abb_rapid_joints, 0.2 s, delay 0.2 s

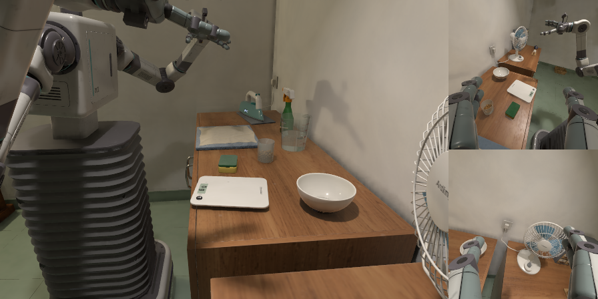R joints -4 47 61 130 -119 70 -108, 471 -524 1267, 97 -16 -20, -6 -91 41, 126, tips 0 -74 146, 12 73 147, -12 73 147. L joints 48 46 -17 116 -75 71 -112, 465 89 1234, 20 -91 -37, -96 -25 10, 126, tips 0 75 145, 12 -74 147, -12 -74 147. Torso joints 258. Camera 441 -948 1220, 7 93 -37, 100 -8 -2
T_ROB_R: MoveAbsJ [-3.7,47.4,61.0,129.9,-119.2,70.1,-108.5], vmax, fine, tool0;
T_ROB_R: g_MoveTo 126.1;
T_ROB_R: Set_thumb [0.0,-74.2,145.7];
T_ROB_R: Set_index [11.5,72.9,146.8];
T_ROB_R: Set_middle [-11.5,72.9,146.8];
T_ROB_L: MoveAbsJ [47.5,45.6,-17.0,116.0,-75.0,70.8,-112.5], vmax, fine, tool0;
T_ROB_L: g_MoveTo 126.1;
T_ROB_L: Set_thumb [0.0,75.2,145.4];
T_ROB_L: Set_index [11.5,-74.1,146.5];
T_ROB_L: Set_middle [-11.5,-74.1,146.5];
Set_torso [257.7];

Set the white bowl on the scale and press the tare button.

T_ROB_R: MoveAbsJ [-2.6,49.2,54.4,130.6,-125.3,73.4,-93.9], vmax, fine, tool0;
T_ROB_R: g_MoveTo 98.2;
T_ROB_R: Set_thumb [0.0,-58.5,145.0];
T_ROB_R: Set_index [11.5,54.9,146.1];
T_ROB_R: Set_middle [-11.5,53.9,146.1];
T_ROB_L: MoveAbsJ [47.6,45.6,-17.0,116.0,-75.0,70.8,-112.4], vmax, fine, tool0;
